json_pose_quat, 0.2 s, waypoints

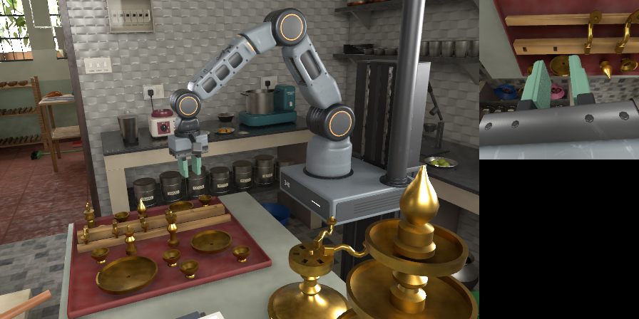R 504 -19 187, 0 -3 -100, 99 16 -1, 26. Base. Camera 727 946 528, -34 -89 -31, -93 37 -3
{"arm": {"position": [0.504, -0.019, 0.187], "rotation": [0.010, 0.648, 0.762, -0.014], "gripper": 0.026}, "base": [0.000, 0.000, 0.000]}

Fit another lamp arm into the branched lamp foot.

{"arm": {"position": [0.546, -0.054, 0.163], "rotation": [0.012, 0.687, 0.727, -0.018]}}
